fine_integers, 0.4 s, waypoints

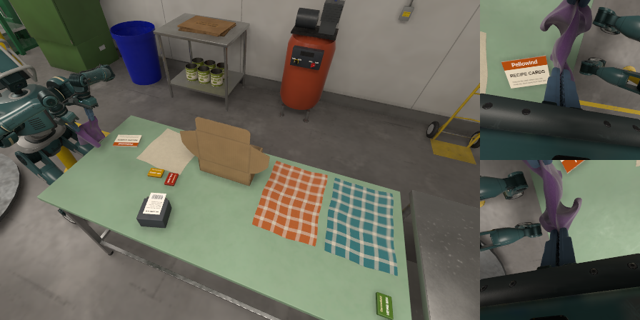R 433 -50 1036, 0 18 -98, 100 1 0, 2. L 432 51 1037, 1 -17 -99, -100 0 -1, 3. Base. Camera 1552 -637 1857, -23 64 -74, 93 36 2
43309,-5048,103623,-21213,-21342,-1867,198,43203,5071,103657,21334,-21404,1865,349,0,0,0

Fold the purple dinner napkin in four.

43310,-5008,103627,-21219,-21343,-1863,417,43202,5110,103656,21327,-21404,1872,505,0,7077,-7
